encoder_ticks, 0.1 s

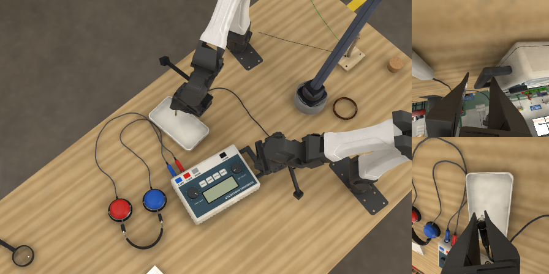R joints 30 -3 121 42 102 -82, 379 -205 85, 39 -1 -92, -86 -35 -36, 15. L joints 40 -17 146 15 69 -53, 267 91 37, 19 -63 -75, 96 -6 29, 38. Camera 732 447 1590, -23 -31 -92, -81 59 0
2393,2015,3428,2525,3210,1114,15,2498,1851,3708,2224,2829,1447,38

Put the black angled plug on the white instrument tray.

2393,2050,3445,2472,3210,1114,5,2470,1787,3643,2354,2812,1424,37
